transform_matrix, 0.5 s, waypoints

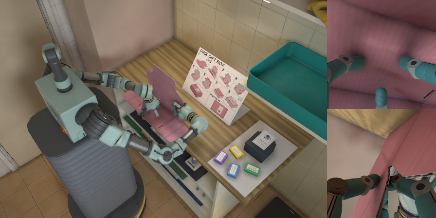R 542 -141 903, 5 98 -20, -99 7 9, 0, tips 0 -10 144, 4 4 141, -6 4 143. L 458 -42 821, 23 7 -97, -73 67 -12, 53, tips 0 35 145, 30 -17 145, -30 -17 145. Base. Camera -184 -1024 2191, 38 53 -76, 77 -63 -5
right matrix: -0.105 -0.993 0.047 0.542 -0.196 0.067 0.978 -0.141 -0.975 0.093 -0.202 0.903; gripper: 0.000; thumb: 0.000 -0.010 0.144; index: 0.004 0.004 0.141; middle: -0.006 0.004 0.143
left matrix: -0.644 -0.730 0.229 0.458 -0.736 0.673 0.075 -0.042 -0.208 -0.120 -0.971 0.821; gripper: 0.053; thumb: 0.000 0.035 0.145; index: 0.030 -0.017 0.145; middle: -0.030 -0.017 0.145
base: 0.000 0.000 0.000

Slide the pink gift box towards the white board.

right matrix: -0.104 -0.993 0.048 0.544 -0.191 0.067 0.979 -0.140 -0.976 0.092 -0.197 0.902; gripper: 0.007; thumb: 0.000 0.006 0.134; index: -0.012 -0.007 0.129; middle: 0.013 -0.007 0.128
left matrix: -0.643 -0.730 0.231 0.459 -0.737 0.672 0.072 -0.042 -0.208 -0.124 -0.970 0.821; gripper: 0.071; thumb: 0.000 0.047 0.147; index: 0.038 -0.022 0.147; middle: -0.035 -0.021 0.146
